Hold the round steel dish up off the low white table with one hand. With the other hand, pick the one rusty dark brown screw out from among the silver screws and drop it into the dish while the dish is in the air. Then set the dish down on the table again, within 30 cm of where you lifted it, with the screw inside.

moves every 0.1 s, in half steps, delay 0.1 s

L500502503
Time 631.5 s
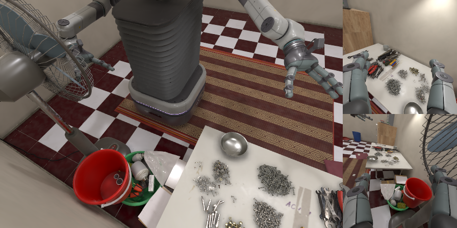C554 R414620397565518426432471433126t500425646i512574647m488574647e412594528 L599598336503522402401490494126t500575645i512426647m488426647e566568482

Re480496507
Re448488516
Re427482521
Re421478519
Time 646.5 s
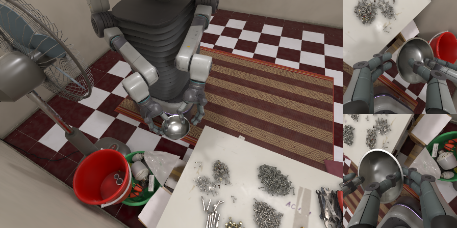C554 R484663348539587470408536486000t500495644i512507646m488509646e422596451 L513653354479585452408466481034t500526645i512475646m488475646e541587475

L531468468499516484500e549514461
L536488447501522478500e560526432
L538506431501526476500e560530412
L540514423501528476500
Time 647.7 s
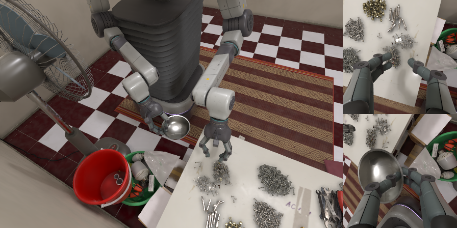C554 R484663348539587470408536486000t500495644i512507646m488509646e422596451 L535663315499592460407513533034t500526645i512475646m488475646e566594430

L520540460500518483500
L516532472500514487500
L509518484499510492500
hold
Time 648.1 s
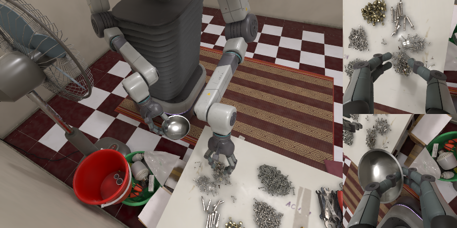C554 R484663348539587470408536486000t500495644i512507646m488509646e422596451 L539671307505592460414524544034t500526645i512475646m488475646e566594419

L500502500
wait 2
Rt500528481i500475485m500475487
hold
L499498504
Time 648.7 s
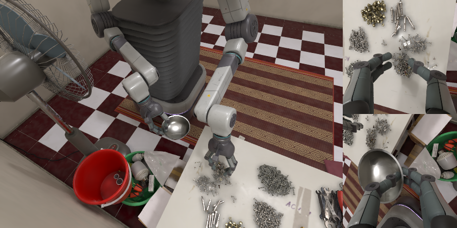C554 R484663348539587470408536486000t500495644i512507646m488509646e422596451 L540671307505591460414525545034t500526645i512475646m488475646e566594418

hold
L499500502
hold
hold
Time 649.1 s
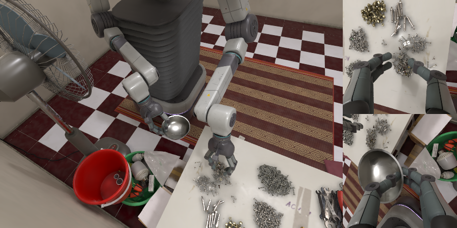C554 R484663348539587470408536486000t500495644i512507646m488509646e422596451 L539671307505591460414524545034t500526645i512475646m488475646e566594418

hold
Lt500507502i500493502m500493502
Lt500520504i500477504m500477504
Lt500539503i500463503m500463503
Lt500539499i500462499m500462499
Lt500532495i500472496m500472496
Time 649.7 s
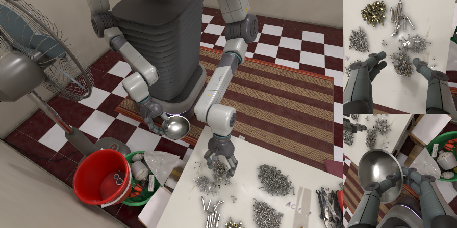C554 R484663348539587470408536486000t500495644i512507646m488509646e422596451 L539671307505591460414524545087t500552650i512449651m488449651e566594418

Li500484496m500484496
Li500492498m500492498
hold
Lt500499501i500500499m500500499
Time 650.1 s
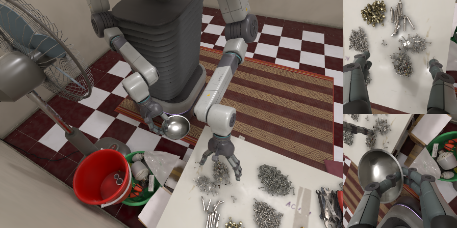C554 R484663348539587470408536486000t500495644i512507646m488509646e422596451 L539671307505591460414524545126t500575645i512428647m488428647e566594418

L500500500500504500500t500488501i500507500m500507500
L501502498501510498500t500487501i500512500m500512500
L502506497502518494500t500489500i500512500m500512500
L501508496503526492500t500493499i500511500m500511500
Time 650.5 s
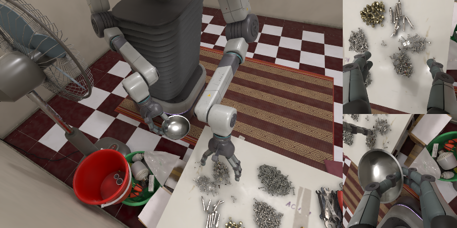C554 R484663348539587470408536486000t500495644i512507646m488509646e422596451 L539671307504592460416525548116t500566647i512433647m488433647e567594417

L502508494503532492500t500494499i500511500m500511500
L503508492503534492500t500494500i500511500m500511500
L502510494504536491500t500494500i500511500m500511500
L502510491504536491500t500493500i500511497m500511497
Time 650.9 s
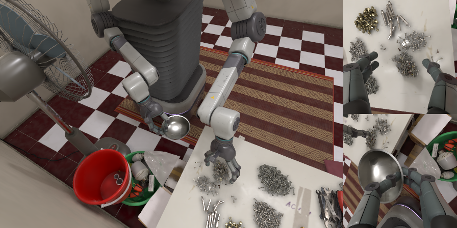C554 R484663348539587470408536486000t500495644i512507646m488509646e422596451 L540673305501592462430528566094t500558646i512447647m488447647e571590413

L502510491504536491500t500492499i500511492m500511492
L503510492504536491500t500492499i500512487m500512487
L503508492504536491500t500491498i500512487m500512487
L503508492504536491500t500491494i500511491m500511491e516476462
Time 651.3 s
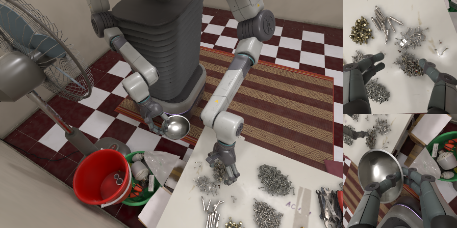C554 R484663348539587470408536486000t500495644i512507646m488509646e422596451 L540676303497594465455530584068t500548645i512464637m488464637e576585405

L502510494504536491500t500491491i500511495m500511495
L502510491504536491500t500490487i500510498m500510498
L500510493506536492500t500489489i500511499m500511499
L502508491504536491500t500490493i500512500m500511500
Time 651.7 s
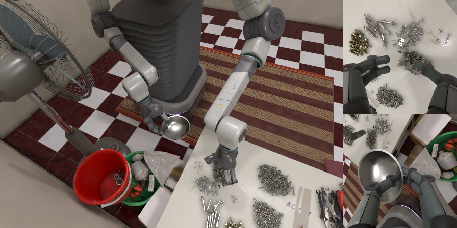C554 R484663348539587470408536486000t500495644i512507646m488509646e422596451 L541678302496595469477529593046t500537636i512475631m488475631e578582400

L502510494504536491500t500493497i500505500m500505500
L502510494506536489500t500494499i500505500m500505500
L502508491506536489500t500495500m500503500
L502510491504536491500t500491500
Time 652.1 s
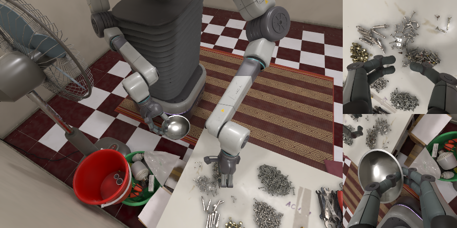C554 R484663348539587470408536486000t500495644i512507646m488509646e422596451 L541680300495597475509526596025t500526629i512485630m488484630e577579392

L502510491504536491500t500497500i500501500m500501500
L500510493504536491500t500494498i500505498m500505498
L500508493504536491500t500498500i500501500m500501500
L500508493504536491500t500495500
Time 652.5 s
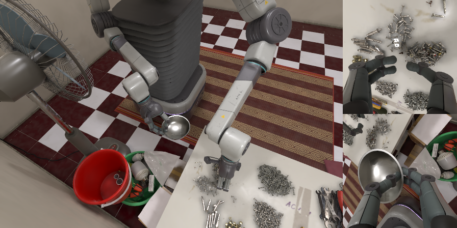C554 R484663348539587470408536486000t500495644i512507646m488509646e422596451 L542682298495598479532522592017t500521629i512487630m488487630e576578388

L500508493504534491500t500499501i500499501
L502510494504534491500t500492497i500505498m500505498
L502510494503530492500t500497500i500499500m500499500
L501506496502524494500t500498501
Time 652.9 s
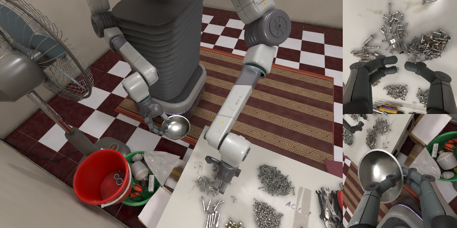C554 R484663348539587470408536486000t500495644i512507646m488509646e422596451 L542684296497598483556516581012t500517629i512488630m488488630e573577384

L500504497504516495500
L500504500502512497500i500498501m500498501
L500502497502510497500
L501502498501510496500
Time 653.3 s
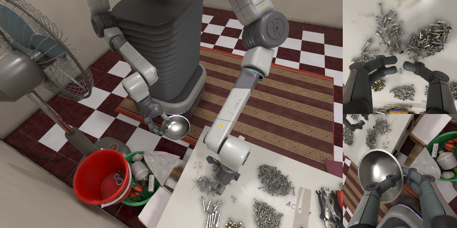C554 R484663348539587470408536486000t500495644i512507646m488509646e422596451 L542685295498599485567512573011t500515630i512487630m488487630e571577382

L500502497500510497500
L500504500501510498500
Rt500527482i500475484 L501502498501510498500
L501502498501512496500
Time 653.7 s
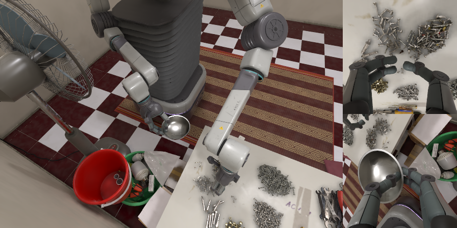C554 R484663348539587470408536486000t500495644i512507646m488509646e422596451 L542686295499599486573510568011t500515630i512487630m488487631e569577380

L500502497501512496500
L498502499501510498500
L500502500501510498500
L500502500500510497500
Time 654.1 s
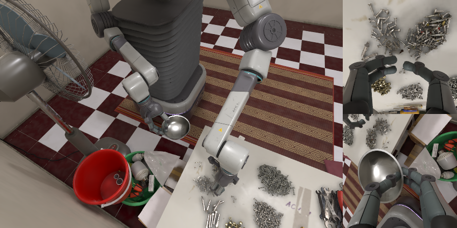C554 R484663348539587470408536486000t500495644i512507646m488509646e422596451 L542687294500599488579507561011t500515630i512487630m488487631e568577379

L500502500500506497500
hold
hold
L499502502
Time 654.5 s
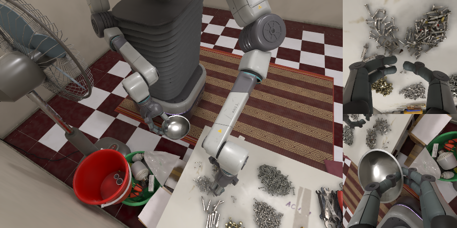C554 R484663348539587470408536486000t500495644i512507646m488509646e422596451 L542687294501599488581506558011t500515630i512487630m488487631e567577379

L502518501500504500500
L502534501500506500500
L502538501
L502530501500502500500
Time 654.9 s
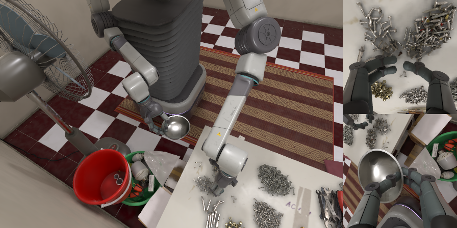C554 R484663348539587470408536486000t500495644i512507646m488509646e422596451 L543692294501599488583506556011t500515630i512487630m488487631e564579378

L502522501
L499516502
L499514502
L500514503
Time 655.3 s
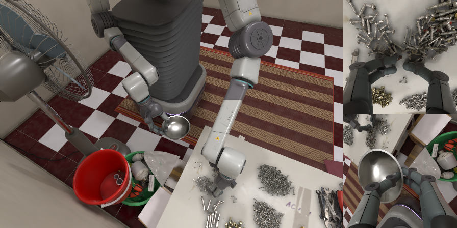C554 R484663348539587470408536486000t500495644i512507646m488509646e422596451 L543696294501599488583506555010t500514629i512487630m488487631e559581377

L499514504
hold
Lt500503503
Lt500504503
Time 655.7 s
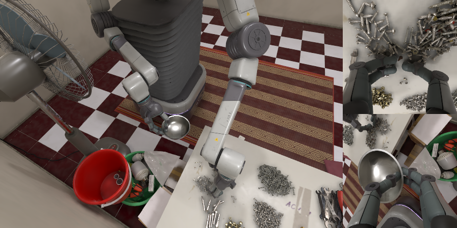C554 R484663348539587470408537486000t500495644i512507646m488509646e422596451 L543696293501599488583506555009t500512628i512487630m488487631e557582377

L501508506
L501502506t500504504
L501494508t500505504
hold
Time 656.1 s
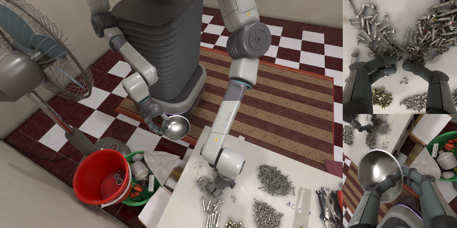C554 R484663348539587470408537486000t500495644i512507646m488509646e422596451 L543696294501599488583505555010t500514629i512487630m488487631e558582377

L501498506
L498504503t500499499
L499510502t500498498
Lt500497498
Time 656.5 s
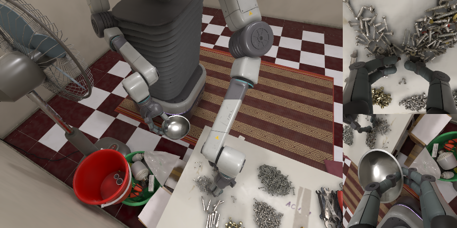C554 R484663348539587470408536486000t500495644i512507646m488509646e422596451 L543696295501599488583506555013t500517631i512487630m488487631e560581378

hold
hold
hold
hold
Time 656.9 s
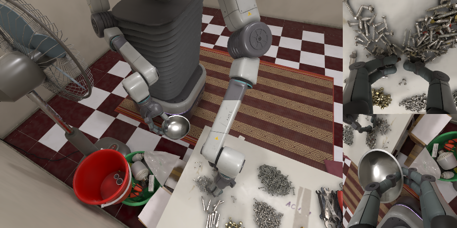C554 R484663348539587470408536486000t500495644i512507646m488509646e422596451 L543697295501599488583506555012t500515629i512487630m488487631e559582377

Lt500496500i500503500m500503500
Lt500495500i500505500m500505500
hold
L500502503t500496500i500505500m500505500
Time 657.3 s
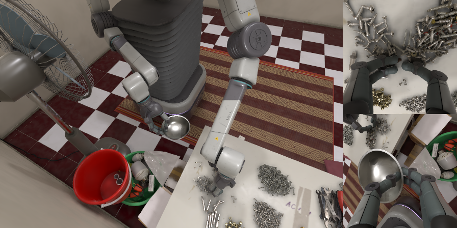C554 R484663348539587470408536486000t500495644i512507646m488509646e422596451 L543697294501599488583506555005t500511629i512490630m488490631e559582377

Lt500497500i500504500m500505500
Lt500497500i500504500m500505500
Lt500496500i500503501
Lt500499499i500501500m500501499
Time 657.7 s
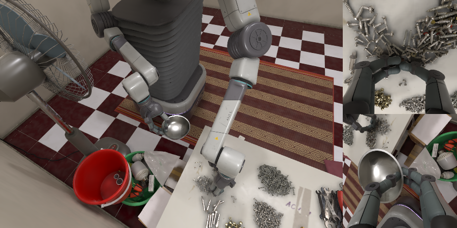C554 R484663348539587470408536486000t500495644i512507646m488509646e422596451 L543697295501599488583506555000t500508629i512494630m488495631e559582377

Lt500498498i500501499m500502498
hold
Lt500498499i500502499m500502499
Li500502500
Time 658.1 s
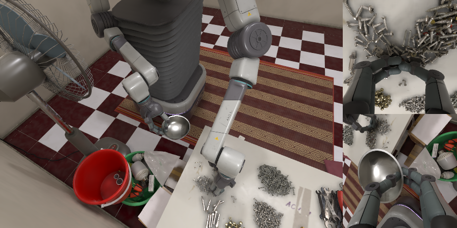C554 R484663348539587470408536486000t500495644i512507646m488509646e422596451 L543697295501599488583506555000t500506628i512495629m488496629e559582377

hold
hold
hold
L500494500
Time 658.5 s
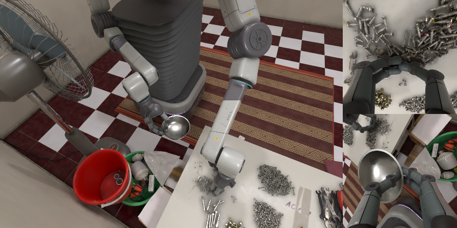C554 R484663348539587470408536486000t500495644i512507646m488509646e422596451 L543697295501599488583506555000t500507629i512495630m488496630e559582377

L499486502
L500480500
L499478502t500499500m500501500
L500472500i500501500
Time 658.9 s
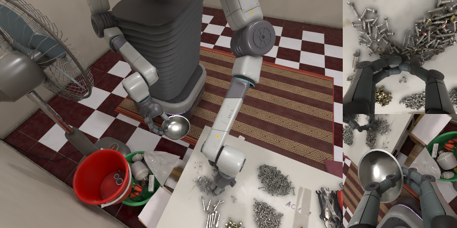C554 R484663348539587470408536486000t500495644i512507646m488509646e422596451 L543693295501599488583506555000t500507629i512495630m488496630e562580378

L500466503
L502458501
L500456500e531474498
L500472500
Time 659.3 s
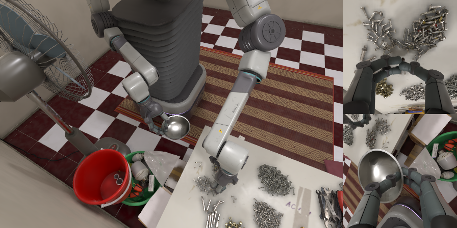C554 R484663348539587470408536486000t500495644i512507646m488509646e422596451 L543686295501599488583506555000t500507629i512495630m488496630e567578379

L499490502
hold
hold
hold
L499498502
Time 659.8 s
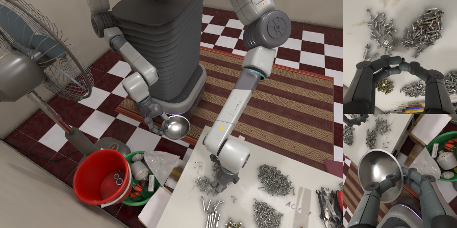C554 R484663348539587470408536486000t500495644i512507646m488509646e422596451 L543684295501599488583506555000t500507629i512495630m488496630e570575379

L494488508500494503500
L487474518501488508500
L480458527500482513500
L474448535501476516500
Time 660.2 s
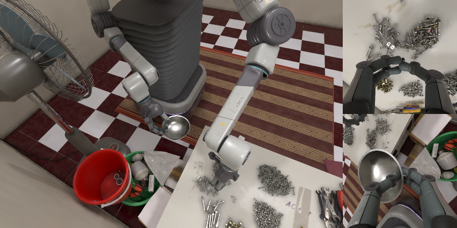C554 R484663348539587470408536486000t500495644i512507646m488509646e422596451 L541680297497599488579509560000t500507629i512495630m488496630e573574380

L469440542501470518500
L467436545503468520500
L466434547503468520500i500502499
L466440547503468520500
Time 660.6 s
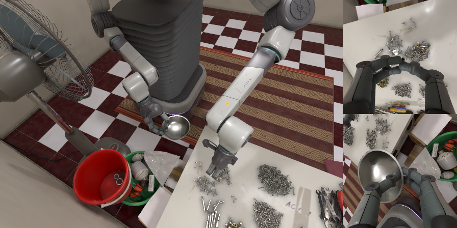C554 R484663348539587470408536486000t500495644i512507646m488509646e422596451 L534667306487598488562518576000t500507629i512495630m488496630e585566386

L463446550502468521500t500498499m500502499
L460452555503468522500
L457462558503468520500i500502498
L452470562503466520500
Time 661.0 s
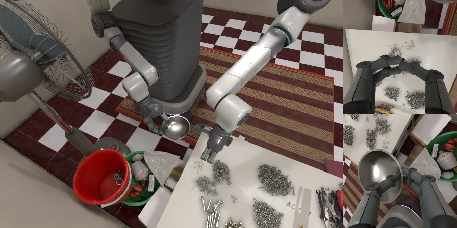C554 R484663348539587470408537486000t500495644i512507646m488509646e422596451 L525656316476596485540524589000t500507629i512495630m488497630e594557391

L450482565502468521500t500499500i500502499m500501500
L447488568502468521500
L447492572502468521500
L448494571502466521500
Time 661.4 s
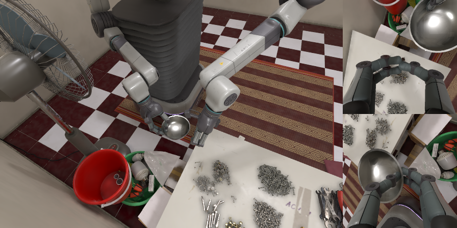C554 R484663348539587470408536486000t500495644i512507646m488509646e422596451 L513652332465591479510526596000t500507629i512495630m488497630e598558403

L447500568503468520500
L451506563501470518500
L460520550500480513500
L469534542
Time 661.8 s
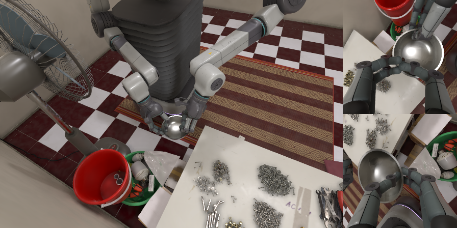C554 R484663348539587470408536486000t500495644i512507646m488509646e422596451 L504652344459587472488525596000t500507629i512495630m488497630e595568418

L478536526499498502500
L488530516
L494516508
hold
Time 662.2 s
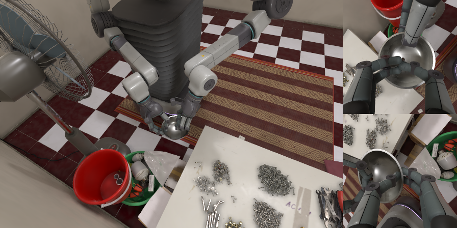C554 R484663348539587470408536486000t500495644i512507646m488509646e422596451 L500658348458586471486525596000t500507629i512495630m488497630e591575426

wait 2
Li500501499
Lt500499500i500501500m500501500
Lt500501500i500499500m500499500
Lt500502500i500498500m500498500
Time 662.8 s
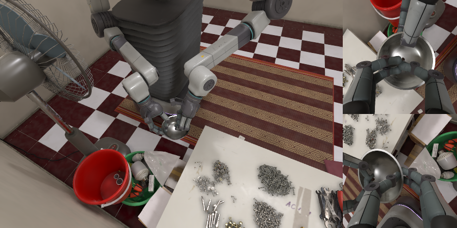C554 R484663348539587470408536486000t500495644i512507646m488509646e422596451 L500659348458586471486525596000t500507630i512495631m488497631e590575426

Lt500503500i500497500m500497500
Lt500504500i500496500m500496500
Lt500509500i500491500m500490500
Li500491500m500490500
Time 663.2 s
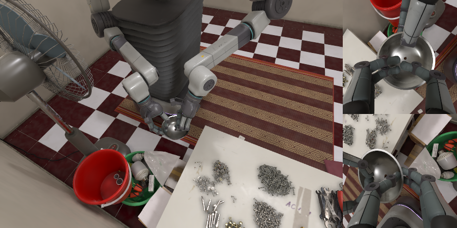C554 R484663348539587470408536486000t500495644i512507646m488509646e422596451 L500659348458586471486525596000t500510630i512492631m488493631e590575426

hold
hold
hold
hold
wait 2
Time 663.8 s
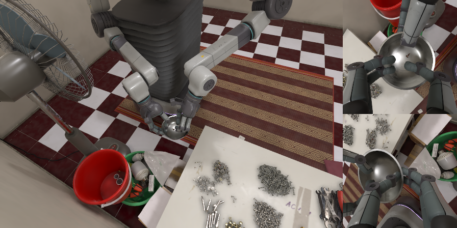C554 R484663348539587470408536486000t500495644i512507646m488509646e422596451 L500659348458586471486525596016t500517629i512484631m488484631e590575426

L508490503502494501500e507492500
L514478505504486505500
L522468511504478508500
L527462517506472509500
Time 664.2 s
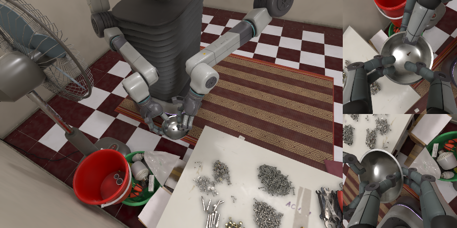C554 R484663348539587470408536486000t500495644i512507646m488509646e422596451 L502656349458586470479523595016t500517629i512484631m488484631e591574427

L537458525507466510500
L541460528507464510500
L542468531507466510500
L537476530506470509500
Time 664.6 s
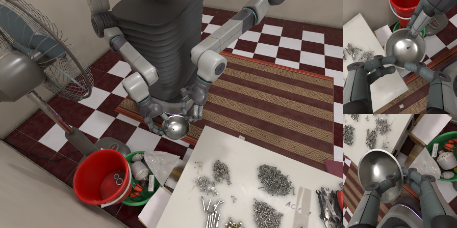C554 R484663348539587470408536486000t500495644i512507646m488509646e422596451 L510647354460584465455515588016t500517629i512484631m488484631e593569442

L529484524505478506500
L523488517505486504500
L511494508502492501500
hold
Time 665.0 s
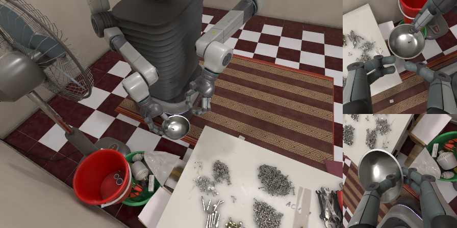C554 R484663348539587470408536486000t500495644i512507646m488509646e422596451 L516643358461584462442510581016t500517629i512484631m488484631e592565454

hold
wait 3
Lt500507507i500493506m500493506
Lt500523516i500476516m500476516
Lt500542517i500461517m500460517
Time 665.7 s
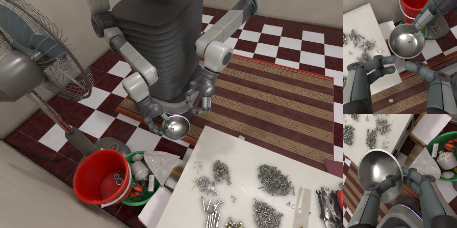C554 R484663348539587470408536486000t500495644i512507646m488509646e422596451 L516643358462584462441510580018t500518631i512483632m488483632e591565455

Lt500547510i500454510m500454510
Lt500536501
Lt500521497i500480498m500480498
Lt500509498i500490498m500489498
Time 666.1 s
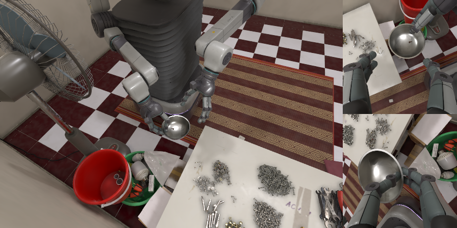C554 R484663348539587470408536486000t500495644i512507646m488509646e422596451 L516643358462584462441510580113t500566648i512436649m488437649e591565455

hold
Lm500497499
Lt500496500i500503500m500503500
L497502500500494503500t500495500i500505500m500505500
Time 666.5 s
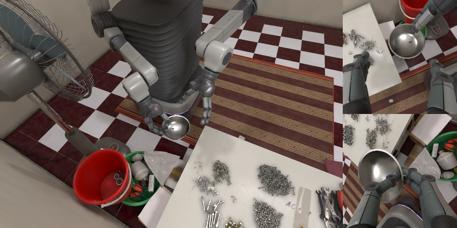C554 R484663348539587470408536486000t500495644i512507646m488509646e422596451 L516643358462584462442510580126t500574646i512427647m488427647e591565455

L497504500502488504500t500495500m500505500
L497506500505482506500t500496500i500504500m500504500
L497508500506478509500t500496500i500504500m500504500
L496508499506474509500i500504500m500504500e467524525
